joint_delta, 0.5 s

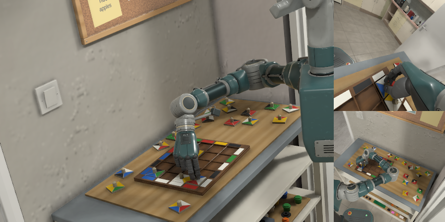R joints 71 51 -79 104 107 -65 -54, 462 -79 879, 0 0 -100, -16 99 0, 5, tips 15 36 125, 24 55 126, 7 57 126, -10 41 58, -22 42 52. Torso joints 652. Base. Camera 43 1323 1691, 30 -88 -37, -95 -26 -16

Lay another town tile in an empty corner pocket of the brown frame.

R494497497495495503495495t501507498i498496499m499495498r500501500l500500500 B500500500
